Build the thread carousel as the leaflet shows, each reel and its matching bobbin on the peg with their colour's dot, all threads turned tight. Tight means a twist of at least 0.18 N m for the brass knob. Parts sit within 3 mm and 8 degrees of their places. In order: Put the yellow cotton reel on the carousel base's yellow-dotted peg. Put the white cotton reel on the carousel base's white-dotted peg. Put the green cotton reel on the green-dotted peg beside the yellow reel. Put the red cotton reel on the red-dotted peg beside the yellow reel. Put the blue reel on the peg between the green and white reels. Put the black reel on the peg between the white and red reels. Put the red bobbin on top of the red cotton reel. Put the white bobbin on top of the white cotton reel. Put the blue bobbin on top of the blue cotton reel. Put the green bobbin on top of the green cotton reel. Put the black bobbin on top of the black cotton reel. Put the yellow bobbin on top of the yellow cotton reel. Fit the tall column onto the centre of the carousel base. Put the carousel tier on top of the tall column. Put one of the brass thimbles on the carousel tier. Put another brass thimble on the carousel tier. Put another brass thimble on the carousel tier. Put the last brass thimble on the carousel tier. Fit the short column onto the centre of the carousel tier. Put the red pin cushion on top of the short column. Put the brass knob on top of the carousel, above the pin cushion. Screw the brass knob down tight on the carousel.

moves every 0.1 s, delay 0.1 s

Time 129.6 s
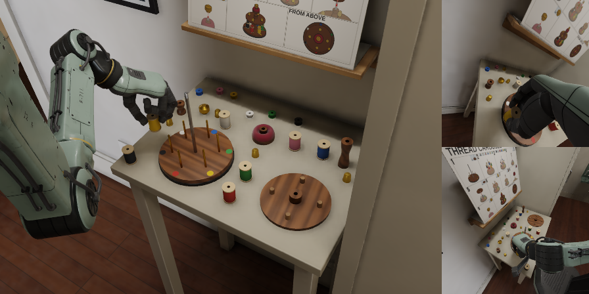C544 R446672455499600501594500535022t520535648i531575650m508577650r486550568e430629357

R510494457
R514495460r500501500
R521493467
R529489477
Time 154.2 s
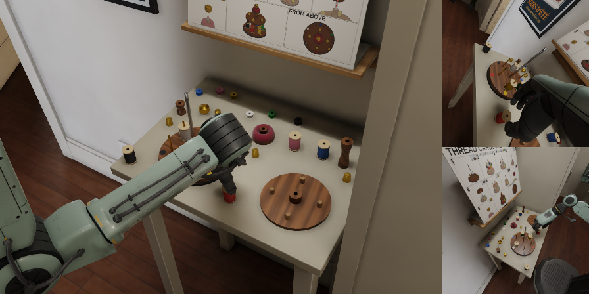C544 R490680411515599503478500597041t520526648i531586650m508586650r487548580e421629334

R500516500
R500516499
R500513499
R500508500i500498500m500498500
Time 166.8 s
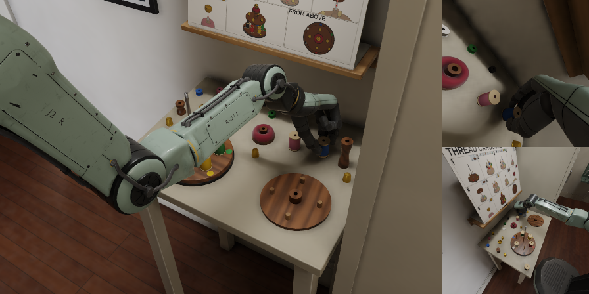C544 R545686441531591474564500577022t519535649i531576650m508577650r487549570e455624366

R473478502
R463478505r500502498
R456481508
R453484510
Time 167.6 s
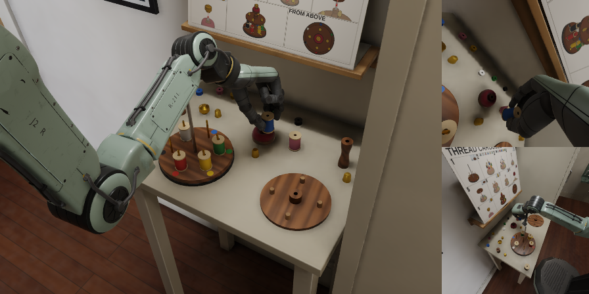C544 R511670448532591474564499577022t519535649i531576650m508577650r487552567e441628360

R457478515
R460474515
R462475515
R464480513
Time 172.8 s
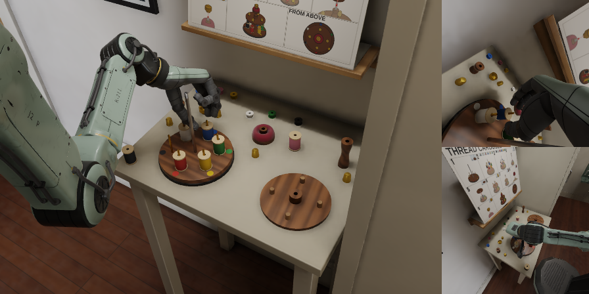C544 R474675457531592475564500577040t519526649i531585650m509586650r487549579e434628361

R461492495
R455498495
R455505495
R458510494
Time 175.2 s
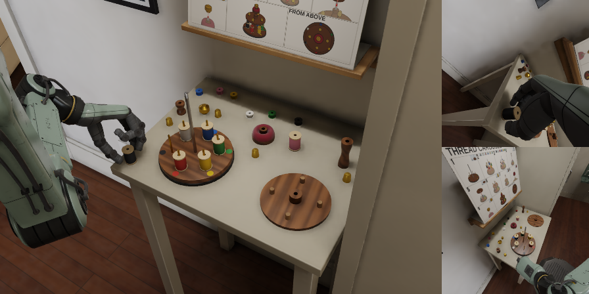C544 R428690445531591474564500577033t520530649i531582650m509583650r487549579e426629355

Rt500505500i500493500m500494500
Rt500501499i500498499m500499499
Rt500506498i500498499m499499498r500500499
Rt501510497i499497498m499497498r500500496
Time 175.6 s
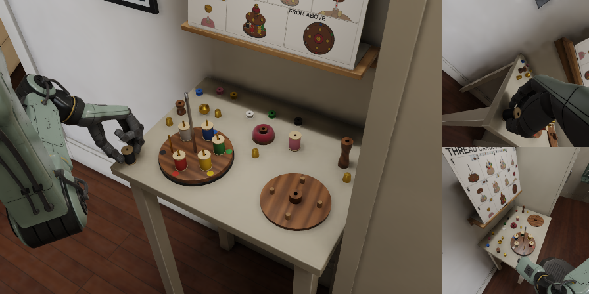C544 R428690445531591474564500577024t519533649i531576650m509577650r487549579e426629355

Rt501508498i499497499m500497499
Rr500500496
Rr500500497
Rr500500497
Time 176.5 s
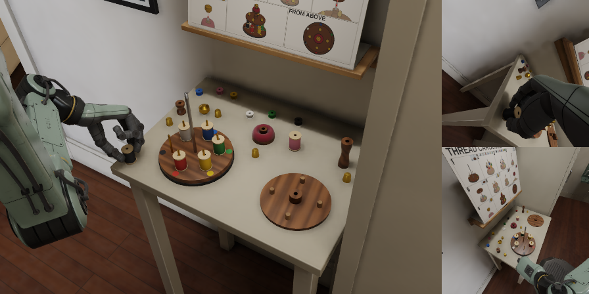C544 R428689445531591474564500577023t520535648i530576650m509578650r487550571e426629355

R511484499500489500500r500501498
R517485500500486500500
R521485500500483500500t501508498i500496499m499496499
R522483500500482500500t501509498i500495499m499495498
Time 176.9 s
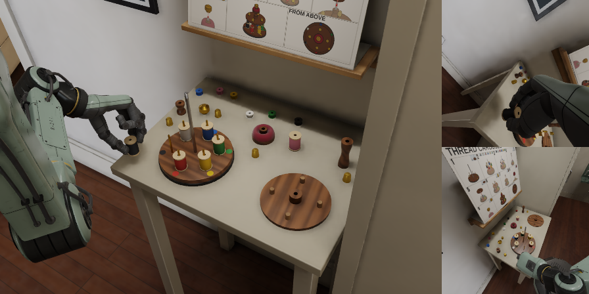C544 R433682445535591479551500586023t519535648i530576650m509578650r487551568e429630348

R522481500500483499500r500501499
R521481499501483499500t501510498i499495499
R520481499501482500500
R520481500500482500500
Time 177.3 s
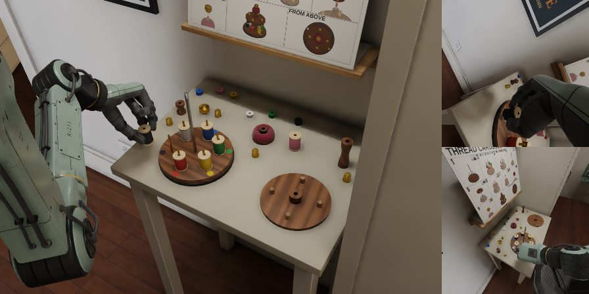C544 R442674446539591489525500597022t519535648i531576650m508577649r487552567e432630337

R521481500500483500500
R519485500500486500500
R516490500501489499500
R511498500501492499500
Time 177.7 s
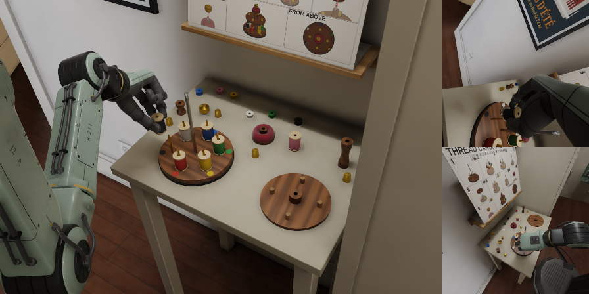C544 R451666446540592500500500600022t519535649i531576650m508577649r487552567e432630332

R506504499500495500500
R502506500500497500500
R501505500t501508498m500496499
R500503500t501506498i500496499m500497499
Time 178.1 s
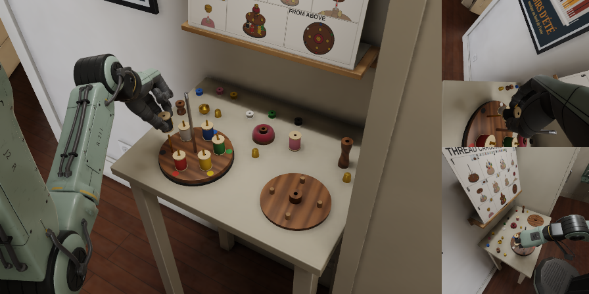C544 R454666446540591504491500600022t519535649i531576650m508577649r487552567e431630330

Rr500500501
hold
hold
R500504500
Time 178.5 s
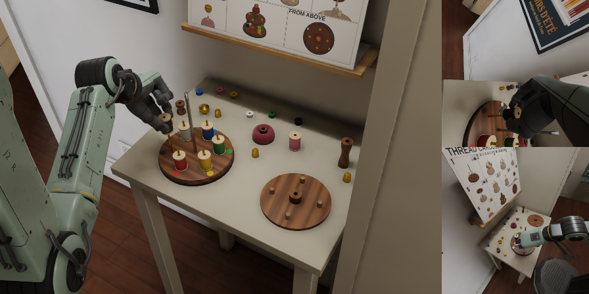C544 R454667446540591504491500600023t519535648i531576650m508577650r487552568e431630330

R500507500
R500507499
R500506499
R500505500
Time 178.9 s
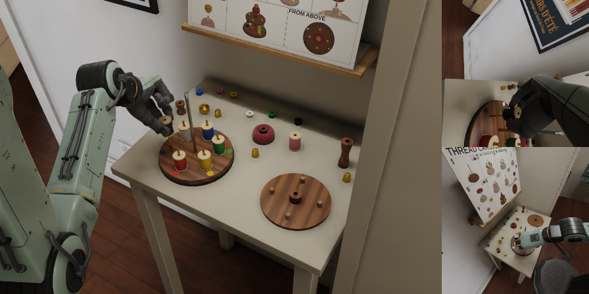C544 R454669446540591504491500600023t519535648i531576650m508577650r487552568e431630329

R500504500
hold
R500501500
hold
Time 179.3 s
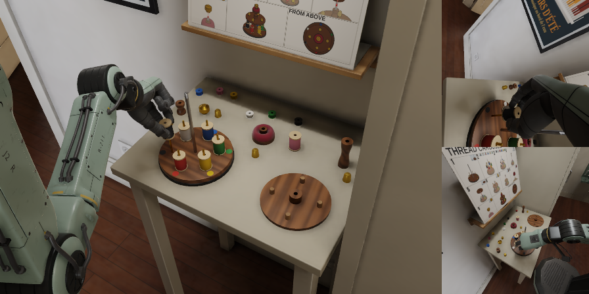C544 R454671445540591504491500600023t519535648i531576650m508577650r487552568e431630329

hold
R500505500
R500511500
R500515500
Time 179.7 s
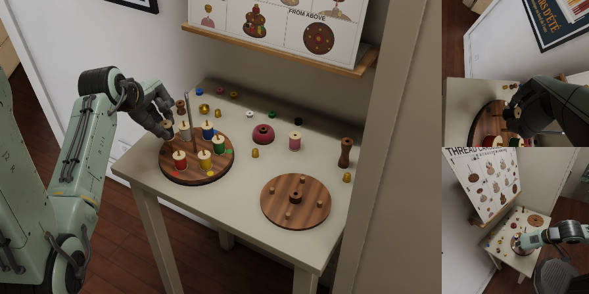C544 R454673446540591504491500600023t519535648i531576650m508577650r487552568e431630329

R501516500
R500517500
R500517500
R500514499
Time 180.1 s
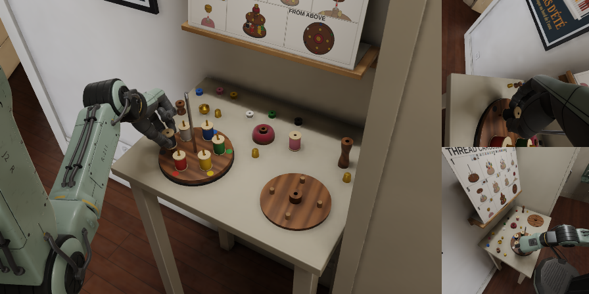C544 R454680446540591504491500600023t519535648i531576650m508577650r487552568e431629328

R500511499
R500507500
R500505500t500505499i499497499m500498499
R500503500t500502500i500499500m500499500
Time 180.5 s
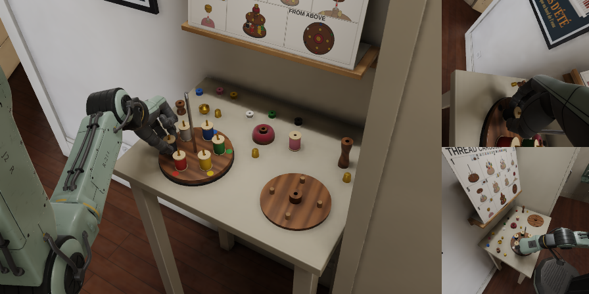C544 R455685446540591504491500600023t519535648i531576650m508577650r487552568e431629328

Rt500499500i500501500m500501500
hold
Rt500499500i500501500m500501500
Ri500501500m500501500
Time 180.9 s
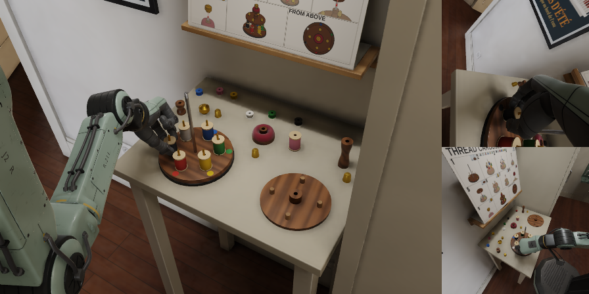C544 R455685446540591504491500600025t519533648i531577650m508578650r487552568e431629328

Rt500497500i500503500m500503500
Ri500504500m500504500
Ri500505500m500503500r500499503
R500499500r500499506
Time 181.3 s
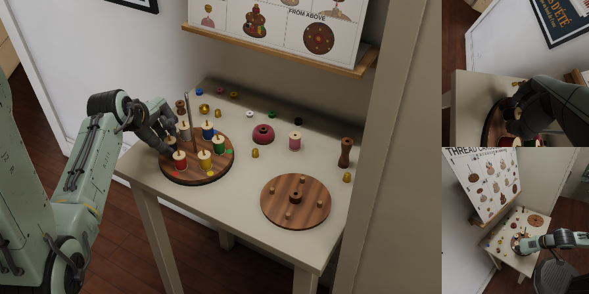C544 R455685446540591504491500600031t519530648i531580650m508582650r487552568e431629328

R500492500r500499506
R500482500t501500500i499499500r500497509
R501470500t500501500m500499500r500499506
R503461500499501500500r500498505
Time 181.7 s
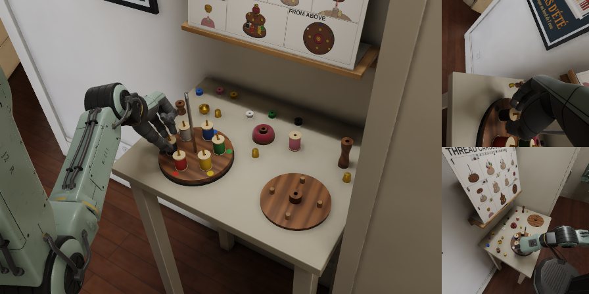C544 R455680446540591504491499600033t519530648i531582650m508582650r487549577e431629328

R507455501499504502500t500501500
R513455502499508504500
R521464502499511504500
R528475502499512504500
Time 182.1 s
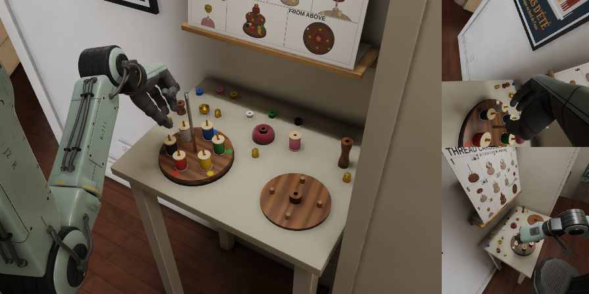C544 R459661446537593501499500600031t519531648i530581650m508581650r487548580e431630332

R536489502500512505500
R543501502500513506500
R547511501500514506500
R547517500501515506500
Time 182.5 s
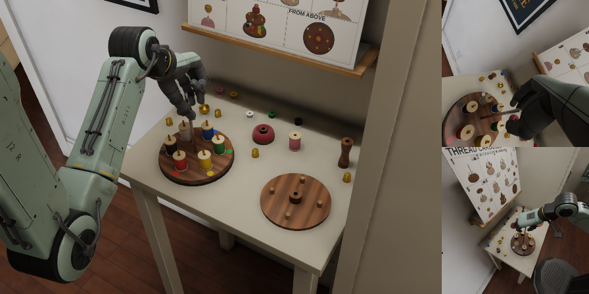C544 R475658446528596495518500598031t519531648i530581650m508581650r487548580e432630341

R547520500502516506500
R547520499503515505500
R548519499503515505500
R549518499503516505500
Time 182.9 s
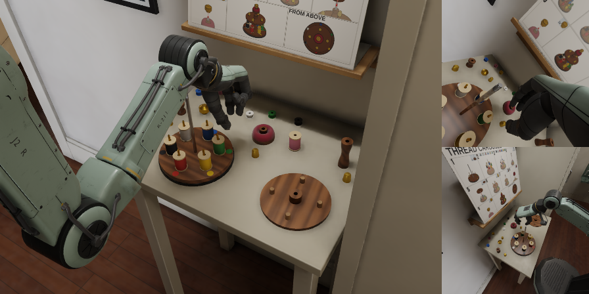C544 R496667444516598493540500592031t519531648i530581650m508581650r487548580e435630347

R549516501503515505500
R549516502504515505500
R549515503504515504500
R548515504504515504500
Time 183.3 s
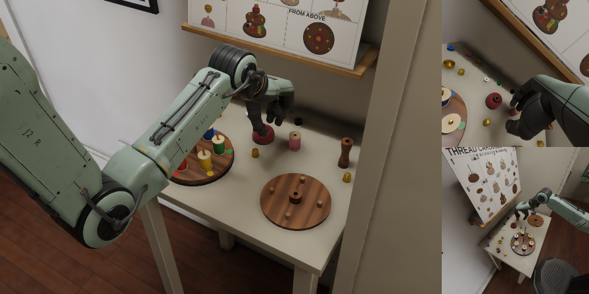C544 R517674444505600495560501580031t519531648i530581650m508581650r487548580e443629354

R548514506504513503500
R549514507503509502500
R549514508502505500500
R547514508501502499500
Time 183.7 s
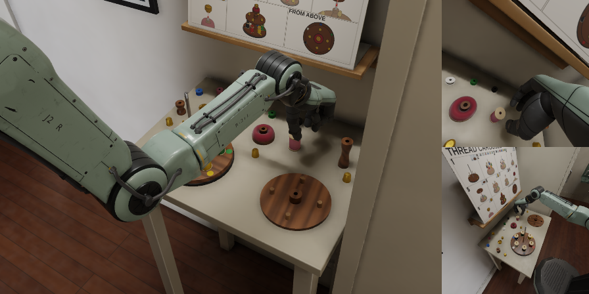C544 R539681446499600499573501569031t519531648i530581650m508581650r487548580e455625363

R545513508
R542512508
R533510506
R522507505
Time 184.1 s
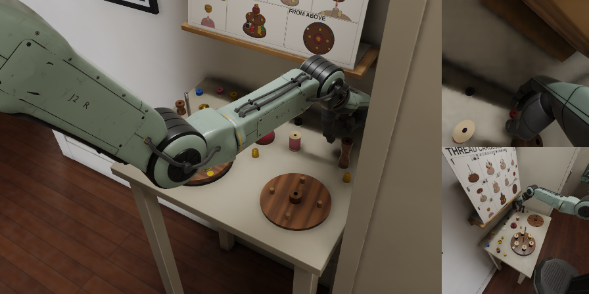C544 R558686449499600499573501568031t519531648i530581650m508581650r487548580e471617372

R511504503
hold
hold
hold
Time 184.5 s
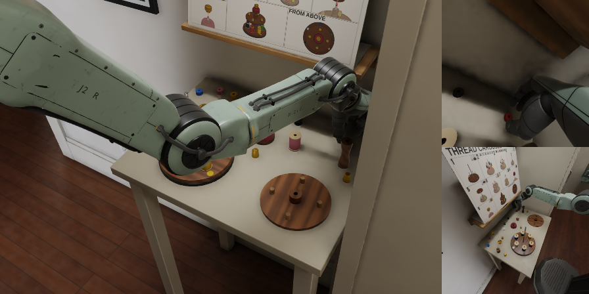C544 R562688450500600500573500568031t519531648i530581650m508581650r487548580e477613375

hold
hold
R500507500
R499513499
R499513499
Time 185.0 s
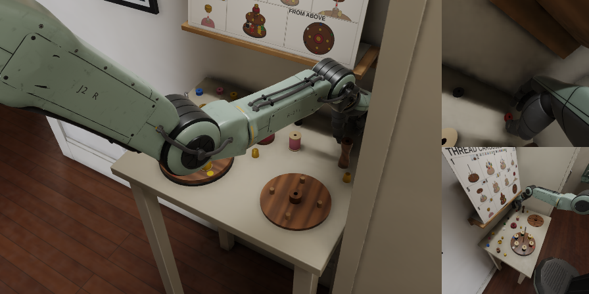C544 R562689450500600500573500568031t519531648i530581650m508581650r487548580e477613375

R500510499
R500506500
R499504500
hold
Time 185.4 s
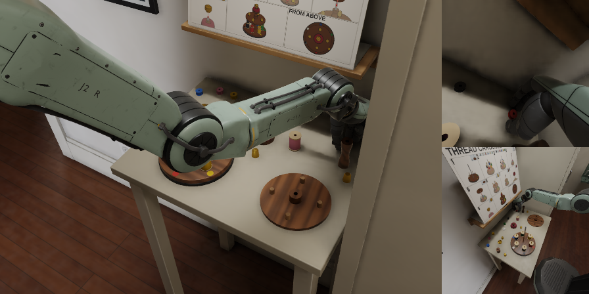C544 R562694449500600500573500568031t519531648i530581650m508581650r487548580e477613375

hold
R500501499
Ri501500500
hold
R500502500
hold
Rt500500501
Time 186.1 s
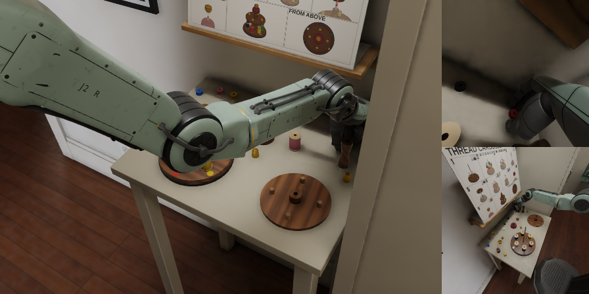C544 R562694449500600500573500568031t520531648i531581650m508581650r487548580e478612375

Ri500498500m500498500
Rt500504500i500495500m500495500
Rt500507500i500491500m500492500
Rt500511500m500490500
Rt500508500i499494500m500495500
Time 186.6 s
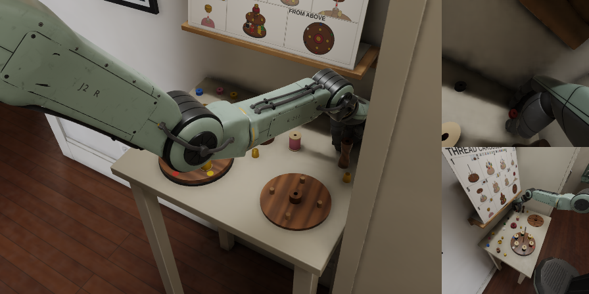C544 R562694449500600500573500568025t520532649i531576650m508577650r487548580e478612375

Rt500507499i499496500m500495500
Ri500499500m500499500
Rt500508498i500498499m500497499r500500498
Rt501512497i499496498m500496498r500500496
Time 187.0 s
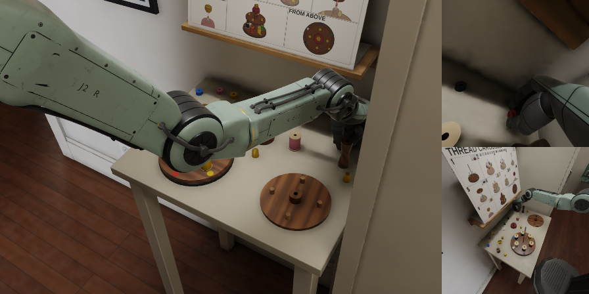C544 R562694449500600500573500568014t520538649i531571650m508570650r487548580e478612375

Rt501513496i499495498
Rm500495498r500500496
Rr500500496
Rt501511497
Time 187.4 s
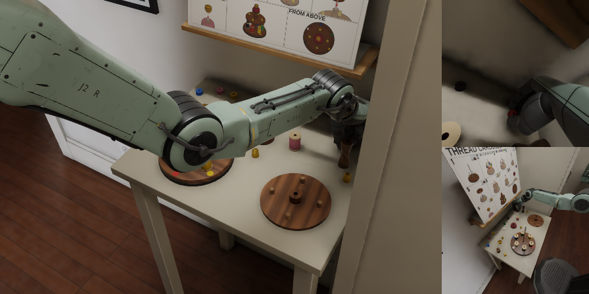C544 R562694449500600500573500568011t520540649i531570650m508570650r487548575e478612375

Rr500500497
Rr500501497
R500500500
R499494500r500501497
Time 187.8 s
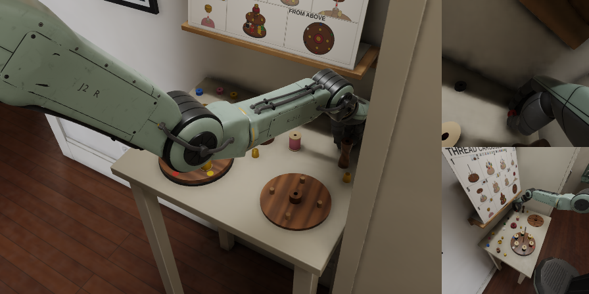C544 R562694449500600500573500568011t520540649i531570650m508570650r487549571e478612375

R497487500
R489484498
R480485494500502500500r500502498
R471487491500506500500
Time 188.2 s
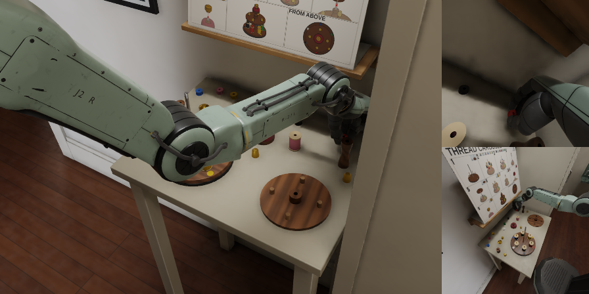C544 R558689449500600500574500568011t520540649i531570650m508570650r487549569e474615373

R465487490500510500500
R459488489500513501500
R456489488499514501500
R454489487499515500500
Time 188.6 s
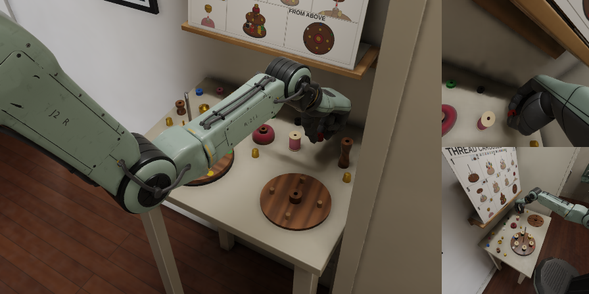C544 R542683444500600501584500555011t520540649i531570650m508570650r487551567e459623365

R453490487499515500500
R452491488499515501500
R452491490500515501500
R452492491500515501500
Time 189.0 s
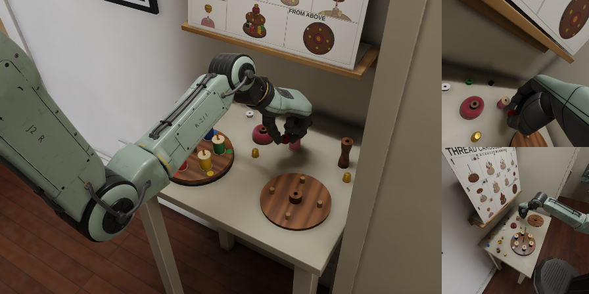C544 R521678440501600501594499534011t520540649i531570650m508570650r487551567e444628357

R451492492499515501500
R451492493499515501500
R452492493499515501500
R452492494499514501500
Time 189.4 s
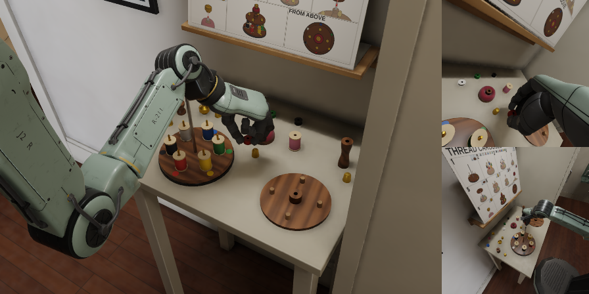C544 R499674436501600501599499511011t520540649i531570650m508570650r487551567e436630350

R451491494499512502500
R451492493499508502500
R451493494
R456494495
